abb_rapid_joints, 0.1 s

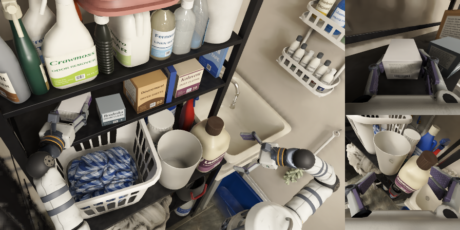R joints 157 86 104 133 113 80 10, 315 -237 1132, 73 41 -55, 62 -73 28, 120. L joints 142 32 88 29 -42 -59 140, 650 256 1284, 78 -60 -19, -61 -79 0, 69. Torso joints 403. Camera 50 352 1989, 48 -41 -78, -53 -84 12
T_ROB_R: MoveAbsJ [157.0,86.0,104.0,133.0,113.2,79.5,10.4], vmax, fine, tool0;
T_ROB_R: g_MoveTo 120.0;
T_ROB_L: MoveAbsJ [142.1,32.0,88.2,28.7,-41.5,-59.5,140.0], vmax, fine, tool0;
T_ROB_L: g_MoveTo 68.7;
Set_torso [402.7];

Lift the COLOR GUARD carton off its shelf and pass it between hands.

T_ROB_R: MoveAbsJ [157.0,85.8,104.0,133.2,113.3,78.7,10.7], vmax, fine, tool0;
T_ROB_L: MoveAbsJ [142.3,32.1,88.2,28.7,-41.5,-59.8,140.2], vmax, fine, tool0;
T_ROB_L: g_MoveTo 59.7;
